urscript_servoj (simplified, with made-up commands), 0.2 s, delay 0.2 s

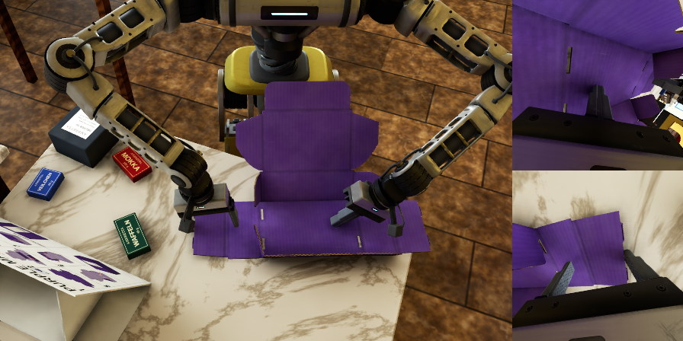R joints 92 44 -121 106 -91 52 59, 404 -164 26, 0 19 -98, 1 -98 -19, 92. L joints 67 54 -100 103 -76 38 33, 392 119 16, 1 -63 -78, 1 -78 63, 0. Torso joints 422. Base. Camera 984 -91 987, -61 2 -80, 1 100 2
right: servoj([1.6003, 0.7732, -2.1123, 1.8485, -1.5936, 0.9009, 1.0286])
right: rq_move(43)
left: servoj([1.1729, 0.9470, -1.7394, 1.8044, -1.3316, 0.6654, 0.5845])
left: rq_move(255)
set_torso([0.422])
set_base([0.000, 0.000, 0.0000])

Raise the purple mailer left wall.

right: servoj([1.6247, 0.7865, -2.0809, 1.8732, -1.5498, 0.9103, 1.0154])
right: rq_move(46)
left: servoj([1.1622, 0.9307, -1.7485, 1.7832, -1.3407, 0.6589, 0.5838])
left: rq_move(254)
set_base([0.000, 0.000, 0.0003])
